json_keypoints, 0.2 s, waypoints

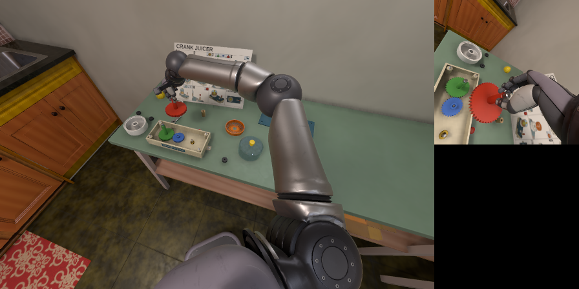R 660 -52 226, 0 0 -100, 96 28 0, 10, tips 12 26 104, 20 47 105, 5 50 105, -9 36 46. Base. Head -22 55. Camera 119 -28 634, 53 -21 -82, -37 -93 0
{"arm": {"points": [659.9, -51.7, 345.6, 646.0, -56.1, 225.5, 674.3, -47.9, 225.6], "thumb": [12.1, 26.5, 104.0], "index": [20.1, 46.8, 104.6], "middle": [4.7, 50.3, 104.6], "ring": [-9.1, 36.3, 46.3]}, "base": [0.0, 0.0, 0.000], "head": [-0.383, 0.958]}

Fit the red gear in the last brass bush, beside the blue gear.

{"arm": {"points": [619.9, -66.2, 296.1, 610.5, -69.6, 176.1, 629.5, -63.4, 176.1], "thumb": [12.0, 39.8, 99.4], "index": [18.8, 42.2, 103.1], "middle": [4.6, 41.7, 100.3]}, "base": [0.1, 0.0, 0.000], "head": [-0.381, 0.957]}
